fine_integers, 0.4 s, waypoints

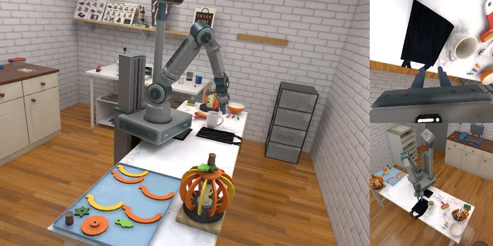R 301 368 181, 9 29 -95, -68 72 16, 33. Base. Camera 892 -1174 738, -45 81 -38, 85 52 11
30141,36810,18056,-10567,27298,3605,3277,0,0,0

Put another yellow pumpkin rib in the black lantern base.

35577,21988,17451,-10120,29506,2977,3277,0,0,2
